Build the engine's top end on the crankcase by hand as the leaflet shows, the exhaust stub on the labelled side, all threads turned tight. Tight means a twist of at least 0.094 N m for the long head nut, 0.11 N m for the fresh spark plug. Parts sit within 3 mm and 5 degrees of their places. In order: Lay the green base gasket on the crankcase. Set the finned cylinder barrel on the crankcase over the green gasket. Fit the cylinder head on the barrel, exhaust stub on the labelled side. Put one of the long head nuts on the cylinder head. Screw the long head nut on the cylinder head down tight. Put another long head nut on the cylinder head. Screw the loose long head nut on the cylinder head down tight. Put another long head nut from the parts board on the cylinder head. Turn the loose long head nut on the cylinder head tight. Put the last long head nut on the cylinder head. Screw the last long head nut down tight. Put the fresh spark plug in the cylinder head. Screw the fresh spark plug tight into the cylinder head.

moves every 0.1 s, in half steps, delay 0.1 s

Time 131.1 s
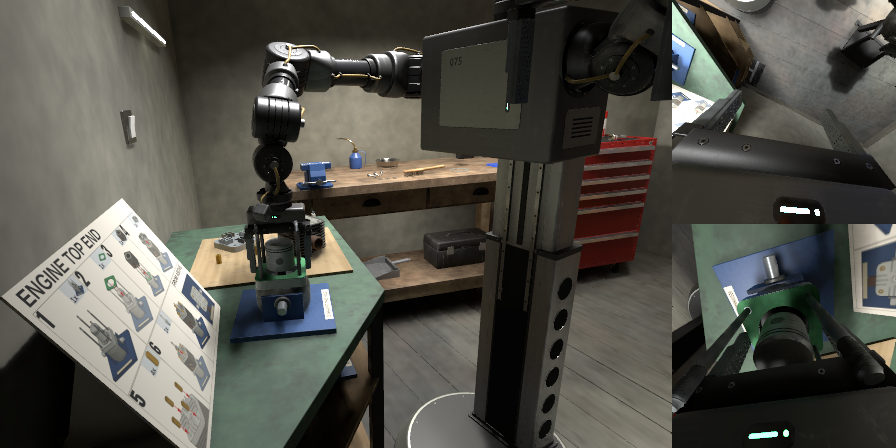C517 R469581438500600500400500491100e472482492 L553502340500600500551500414110e614425353

R500502500
R500502500
R500502500500500500510
hold
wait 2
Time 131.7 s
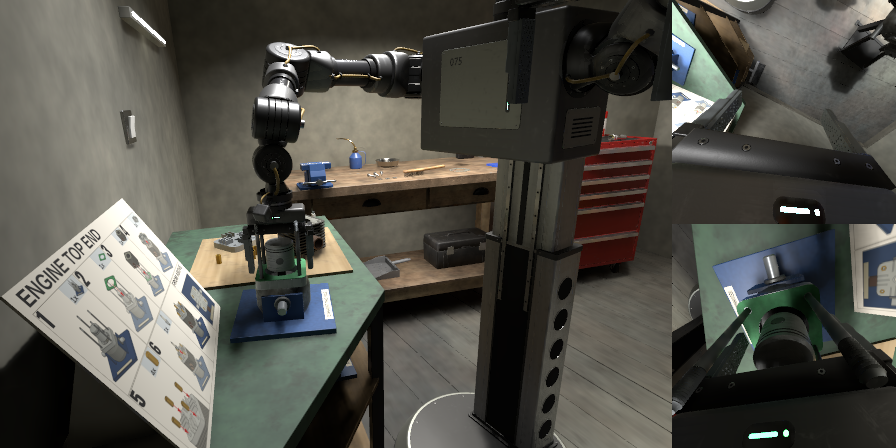C517 R469581438500600500400500491109e472482492 L553502340500600500551500414110e614425353

hold
hold
R500474500
R501446502
R501418502
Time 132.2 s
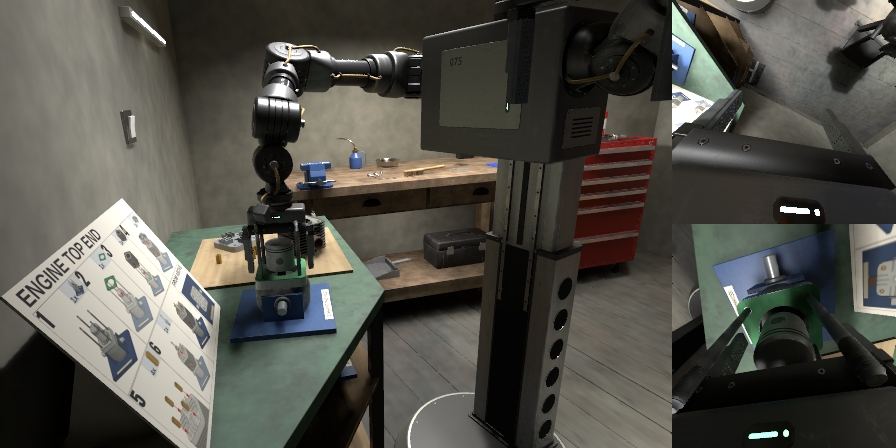C517 R469580438500600500400500491109e472481492 L553502340500600500551500414110e614425353

R500400506
R500390511500504500500
R502392521500508500500
R504418548503516501500e496440549
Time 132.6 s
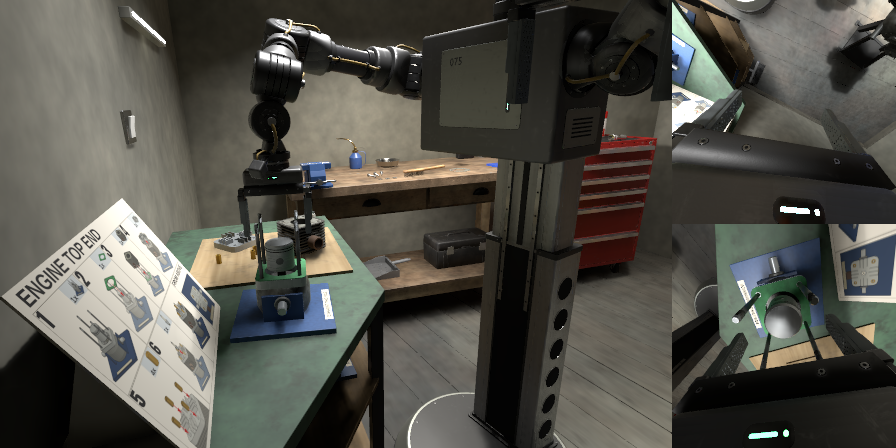C517 R469559439499600499400499492109e472467497 L553502340500600500551500414110e614425353

R502448577501524502500e491444570
R503488595501530502500e484466584
R503518606501534502500e478494586
R503538606501534502500
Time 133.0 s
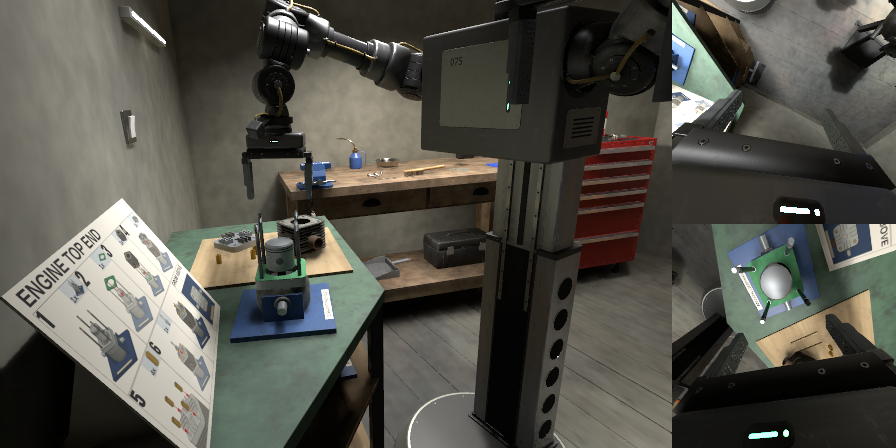C517 R470547453497600500400497508109e470456511 L553502340500600500551500414110e614425353

R504546604501534504500
R505546601503532503500
R506544603503532503500
R506546603503534501500
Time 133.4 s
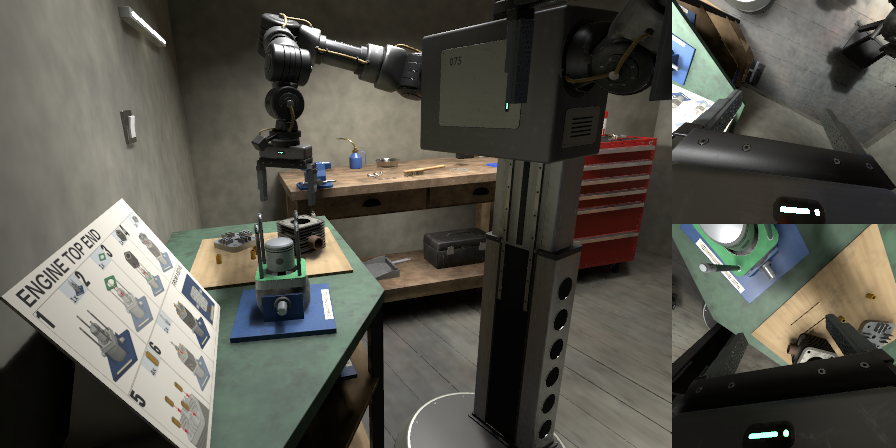C517 R470556476495600501406495533109e465461529 L553502340500600500551500414110e614425353

R506546603501534502500
R506546603501532504500e501528579
R506544603503532503500e504536582
R505542601503532503500
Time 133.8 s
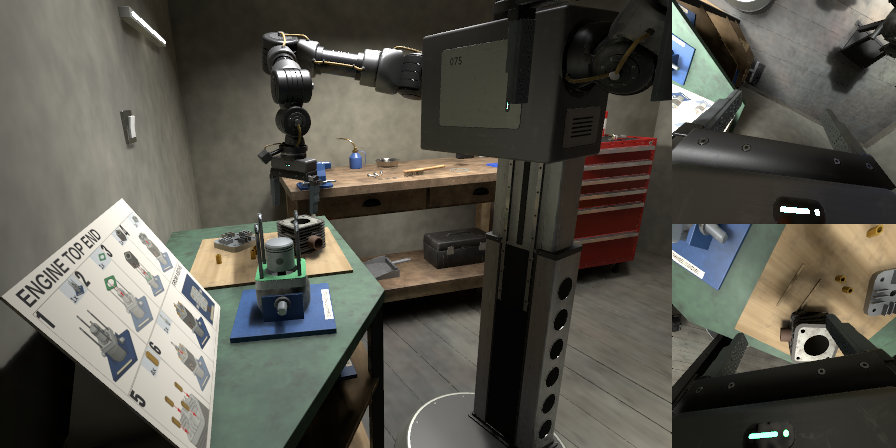C517 R471566498494600504417493556109e464468547 L553502340500600500551500414110e614425353

R506544597503532503500
R505536580503526501500
R503524557503518501500
R501512530503510501500
